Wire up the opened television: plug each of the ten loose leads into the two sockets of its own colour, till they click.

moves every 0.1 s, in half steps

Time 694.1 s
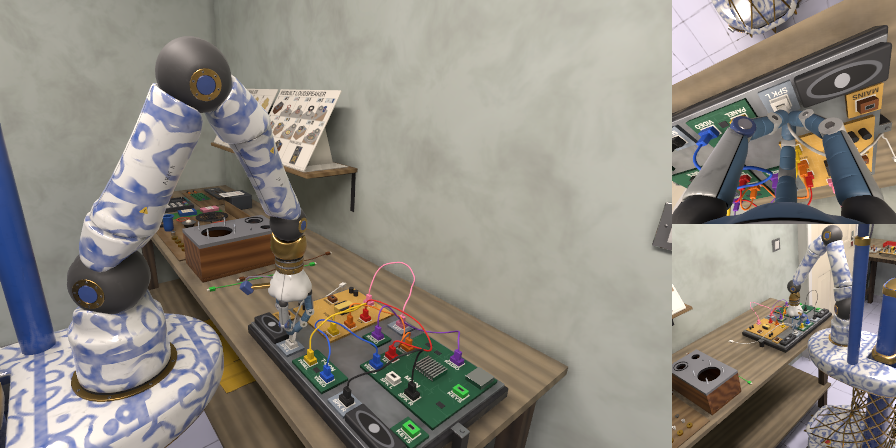C519 R479624430500600502526498597002t500498645i505511646m493511646e454495388

R501522498t500491502i501489499m502488498
R501524496t500487503i501483497m503482496
R501526492499500502500t500486504i499482497m503482496
Ri498483497
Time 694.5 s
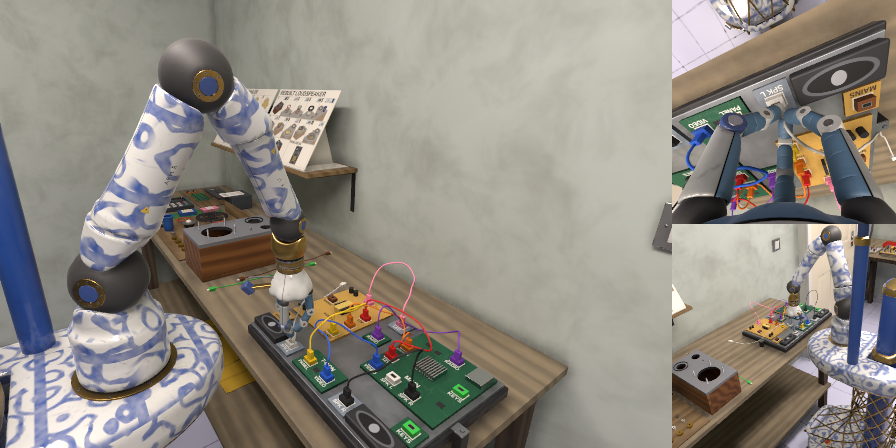C519 R479625432501600504525496597003t500485648i506503644m495504645e455495388

Rt500499502i498490499m501492499
R497524484t500511499
hold
hold
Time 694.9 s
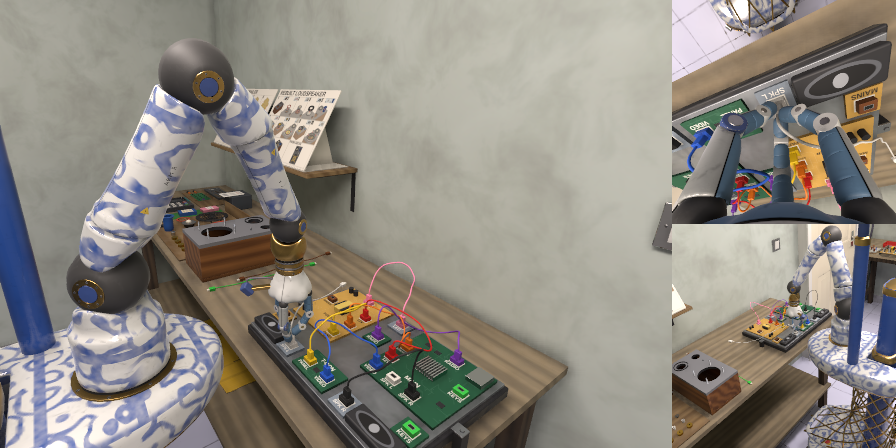C519 R479625431500600503526497597004t500482651i506499644m493500645e455496388

R502514494t500516493
R501508496t500518492i499496500m502497499
R502502501t500519491
R501498503t500519491
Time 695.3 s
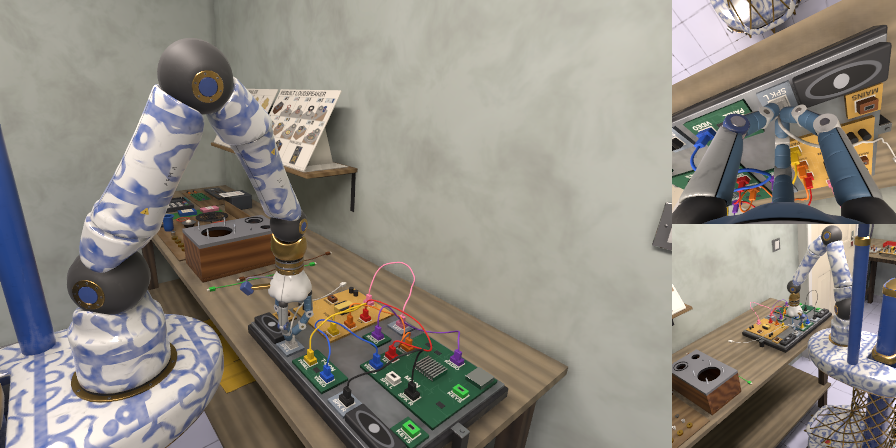C519 R479624430499600502526498597002t500486650i506499645m493502646e455496388

R503498503t500519490
Rt500519490i498498499m503494497
Rt500506497m503494497
Rt500508495m503495498
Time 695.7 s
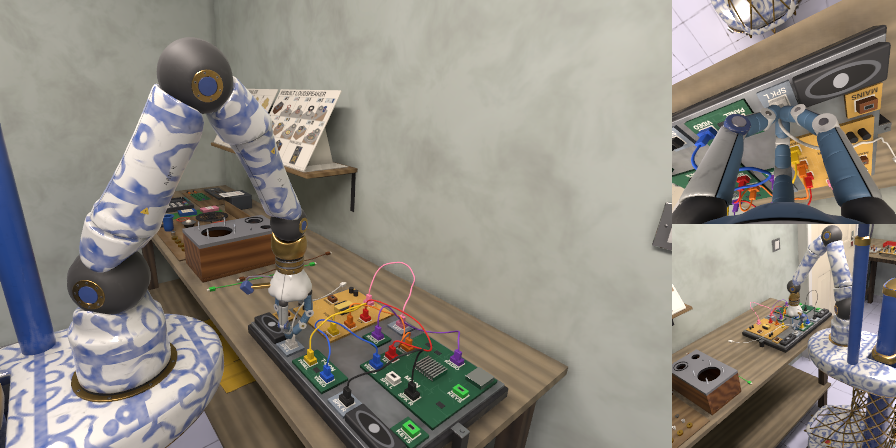C519 R479624430499600502526498597002t500488649i506498645m492502647e454495388

Rt500494499i504507502m498501500
Rt500494499m497503500
Rt500494499m496504500
Rt500494498m498502500
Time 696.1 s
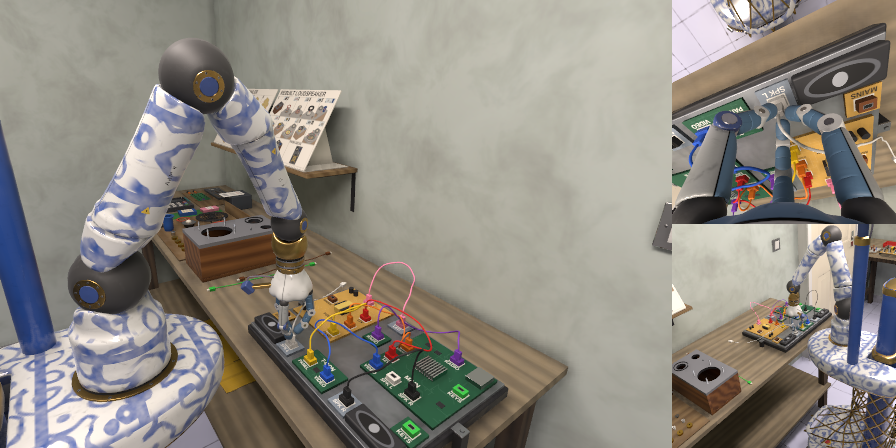C519 R479624431500600502526498597011t500482647i510505647m489505646e455496388

Rt500494499m500499500
Rt500492499m501500500
Rt500490501
Rt500491501m501501500
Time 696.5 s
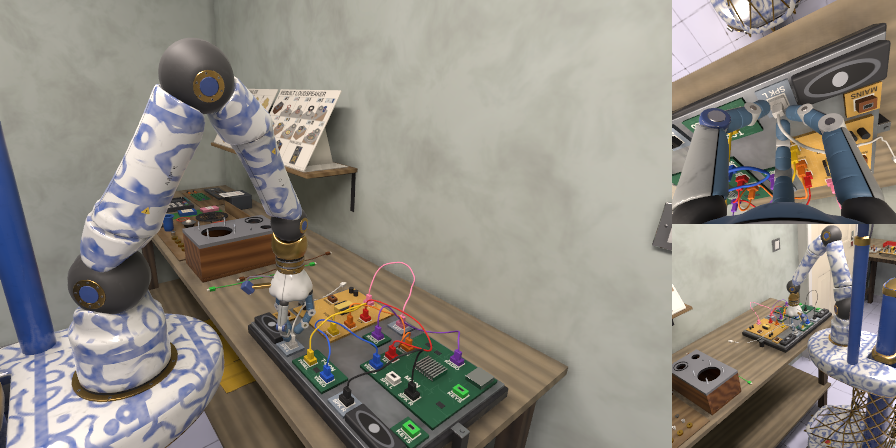C519 R479624431500600502526498597018t500472647i510505647m490505647e455496388

hold
hold
hold
R504498499500532500500
R509498499500566500500
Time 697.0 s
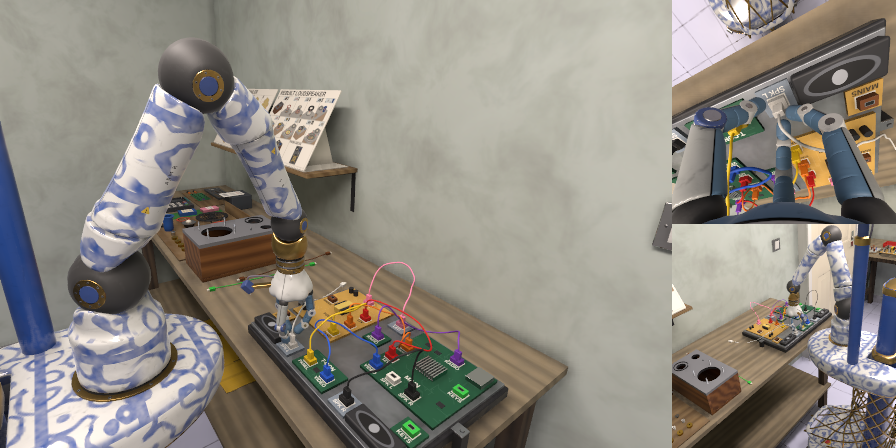C519 R479624431500600502535498594020t500468647i510505647m490505646e454495389

R509500499500576500500
R505500498500578500500
R504498495500578500500
R504498495502572501500
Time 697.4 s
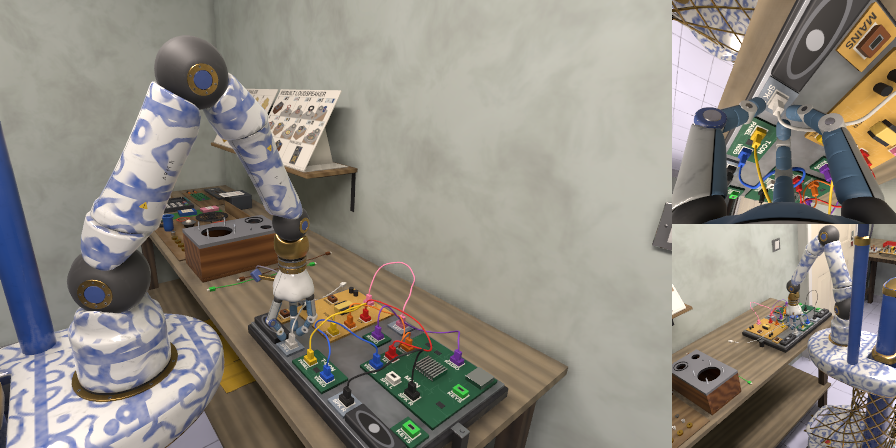C519 R481624430501600502577498564020t500468647i510505647m490505646e451494393

R503500497502544501500
R501500498500514500500
hold
hold
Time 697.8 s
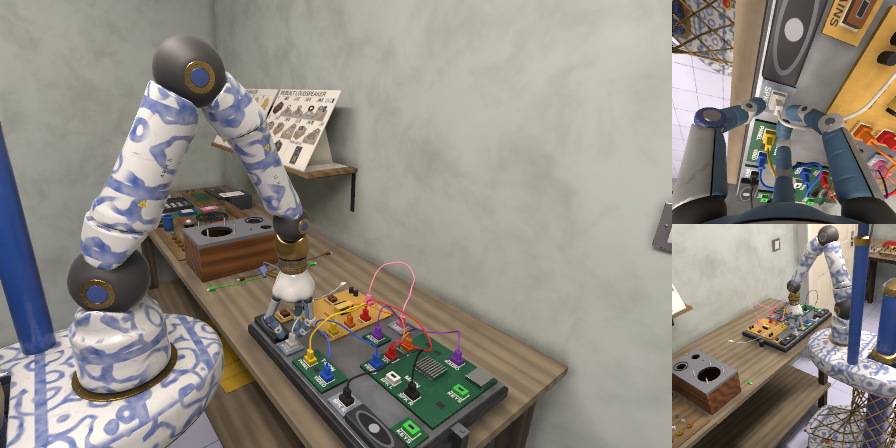C519 R481624430501600502591498541020t500468647i510505647m490505646e450494394

Ri495498499m505498499
hold
Ri496498498
Ri498499499
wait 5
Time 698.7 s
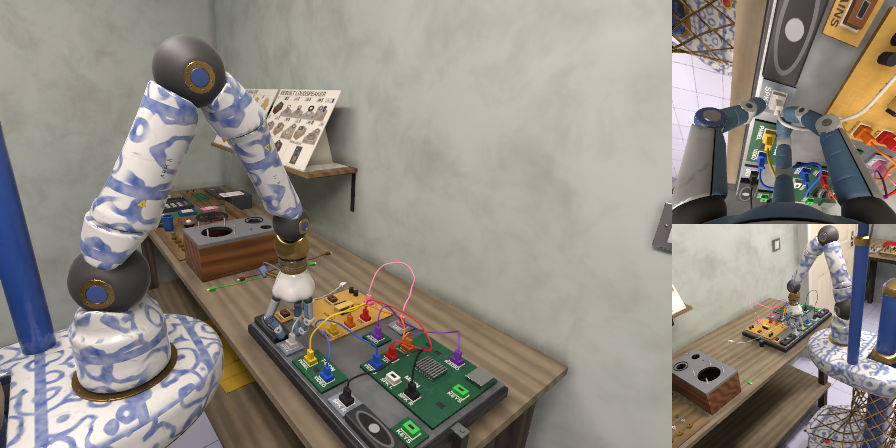C519 R481624430501600502591498541016t500468647i507504646m493504646e450494394

R498496510
R497490520
R497486525507502498500
R499486527516502497500
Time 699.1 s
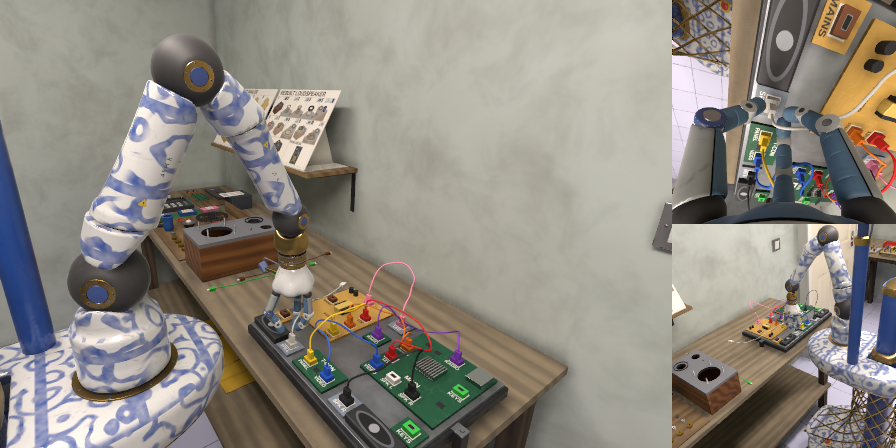C519 R481623433502600502591498541016t500468647i507504646m493504646e449493394

R497486531529502496500
R498486535543504492500e502496441
R502488537554506492500e526510411
R507490539558506491500e554532386
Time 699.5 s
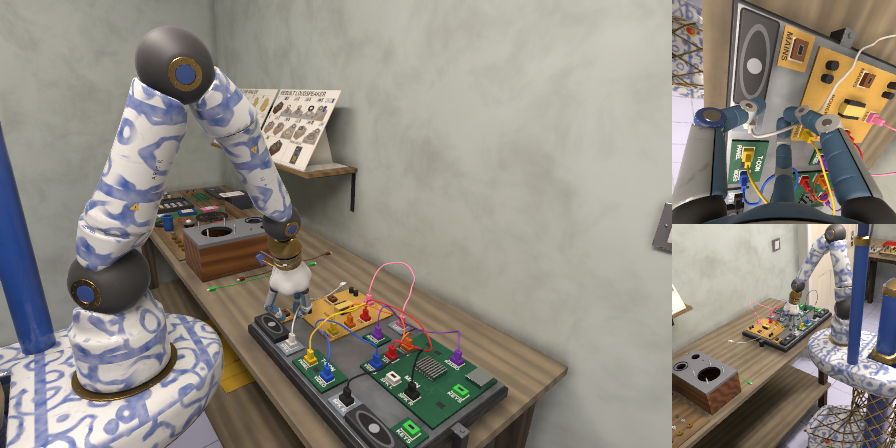C519 R480619442507594532592482535016t500468647i507504646m493504646e450493383

R512490538557506491500
R512488536556504493500
R513490535549502494500
R514492533538502495500
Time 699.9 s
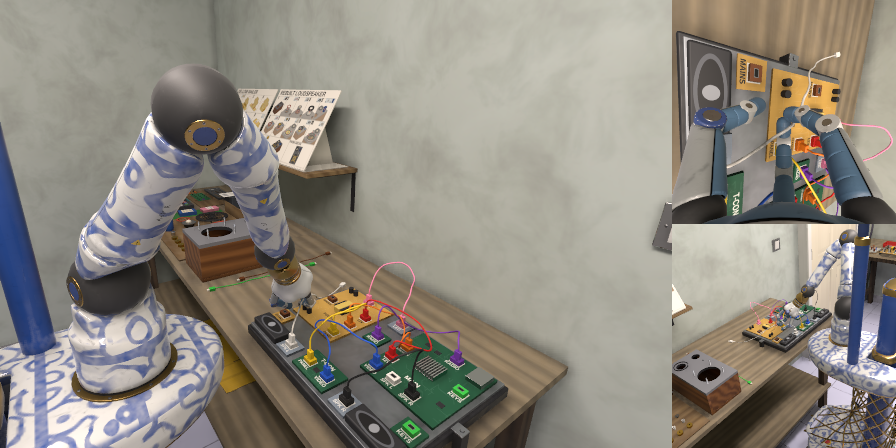C519 R482617450512577562592467522016t500468647i507504646m493503646e465507359

R509494529524502498500
R503494520513502498500
R500496511
hold
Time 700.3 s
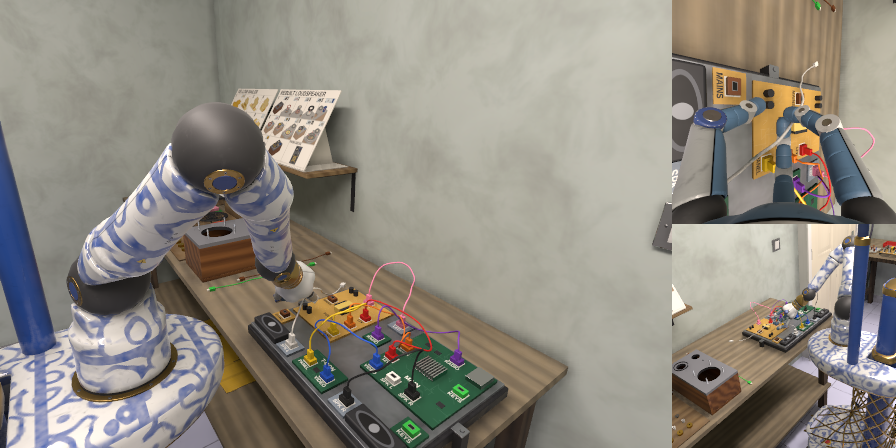C519 R484615456515566573591462516016t500468647i507504646m493503646e471514354

R500500500502500501500
hold
hold
hold
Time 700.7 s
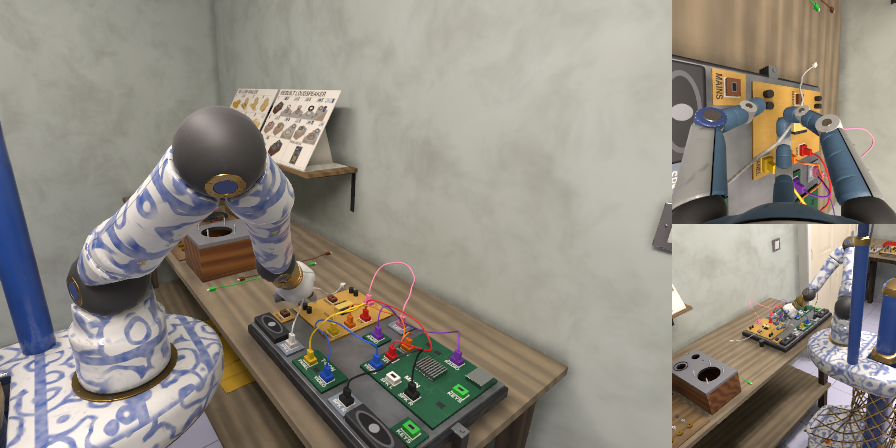C519 R484615456514566574591463515016t500468647i507504646m493503646e471515353

Rt500510499
Rt500506503
Rt500507503
Rt500507502
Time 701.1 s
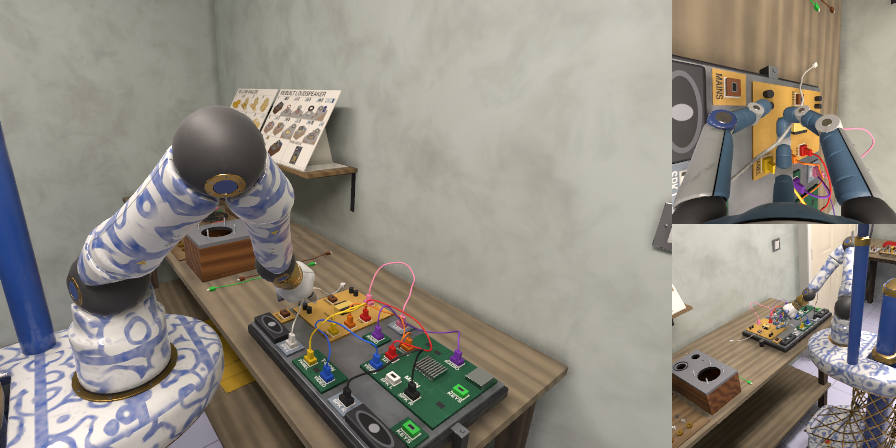C519 R484615456514566574591463515011t500475650i507504646m493503646e471515353

Rt500512499
Rt500514497
Rt500512497
Rt500507498
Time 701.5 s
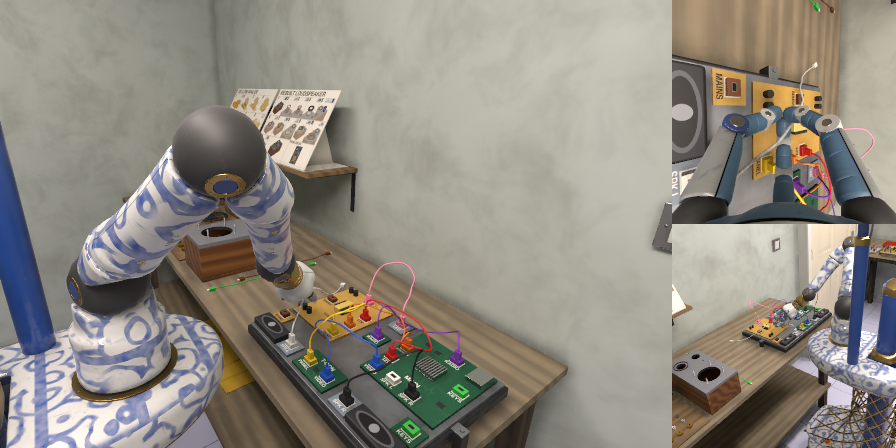C519 R484615456514566574591463515001t500490647i507504646m493503646e471515353

hold
hold
Ri506504500
hold
hold
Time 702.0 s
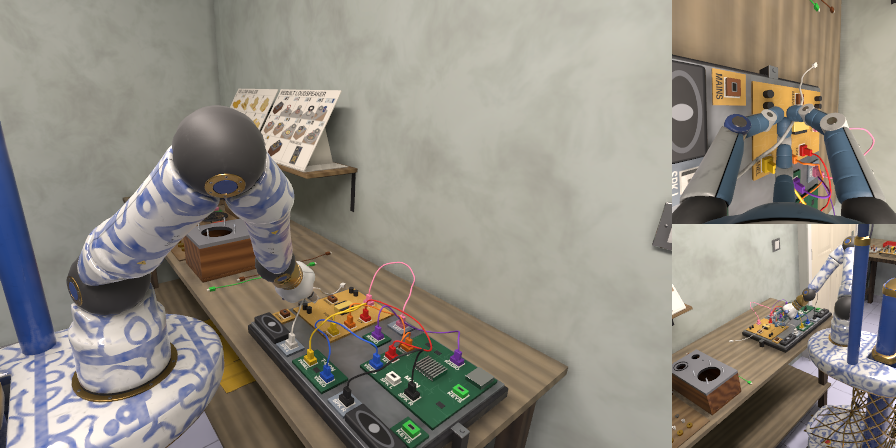C519 R484615456514566574591463515003t500491647i512507646m494504646e471515353

Ri506504500
Ri507504500
Ri507504500
Ri506503501
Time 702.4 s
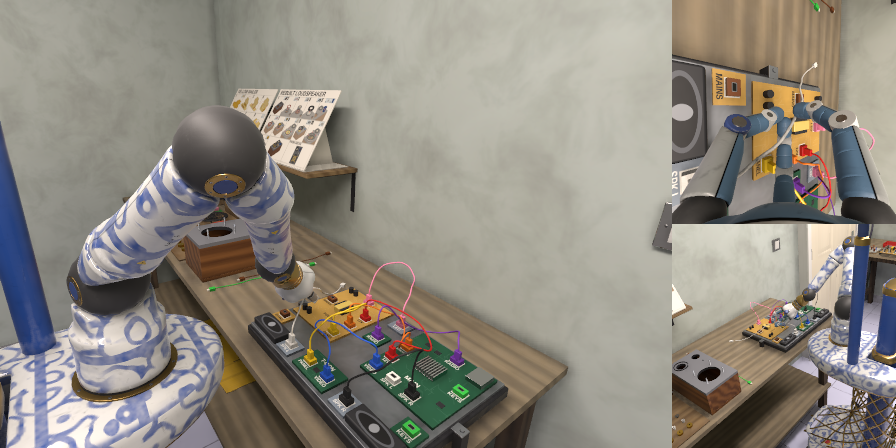C519 R484615456514566574591463515009t500491647i518511646m494504646e471515353

hold
hold
R503498510493500491500
R505496521487500483500e487454572
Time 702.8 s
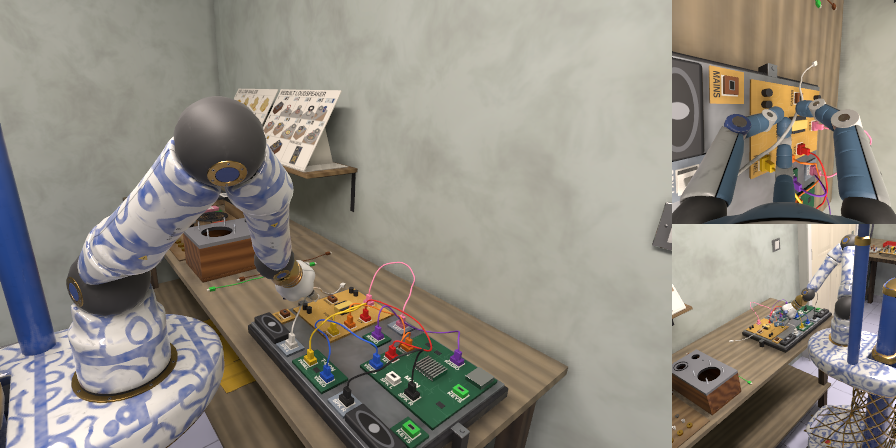C519 R485615457516567573591461516010t500491647i521512647m494504646e471513356

R502494529484500479500e479448586
R504492529485502477500e472450594
R504492536487502478500e466454600
R507490541486504480500e459460600
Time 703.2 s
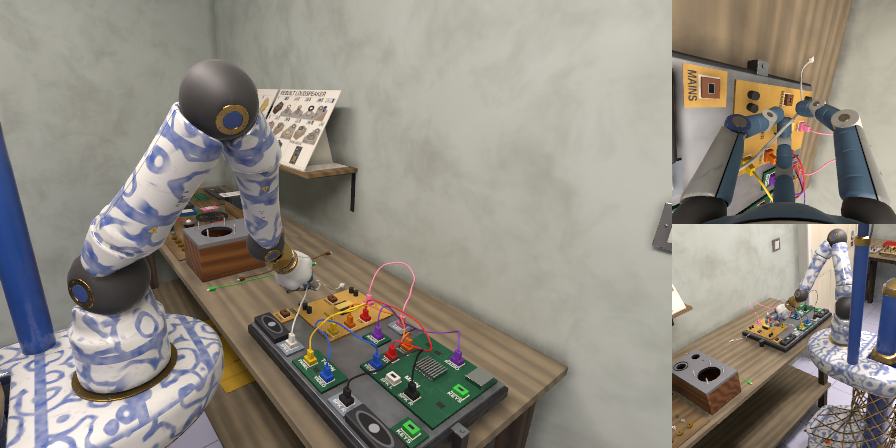C519 R486614463528571565583448521010t500491647i521512647m494504646e465503376

R510488544488504481500e460470592
R511488546489504483500e465480579
R511488545493504489500e477490558
R511488545e488498538
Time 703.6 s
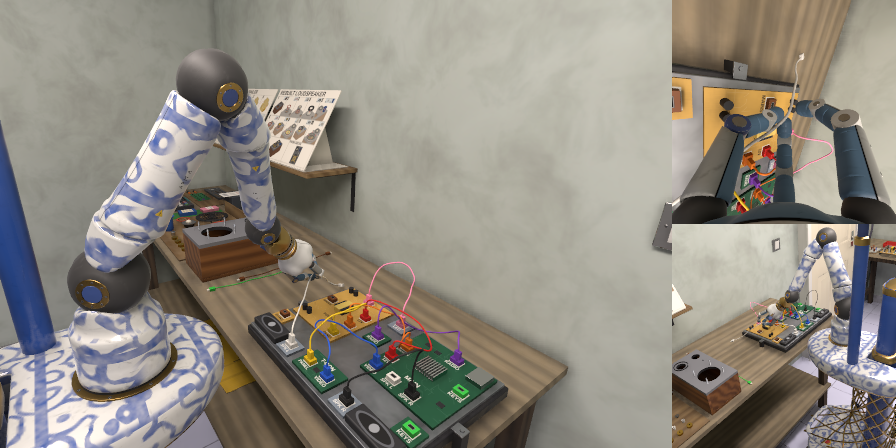C519 R489612474539571558577440523010t500491647i521512647m494504646e458498393

R514488543500502500500
R514490543
R512490543
R512490543501502498500
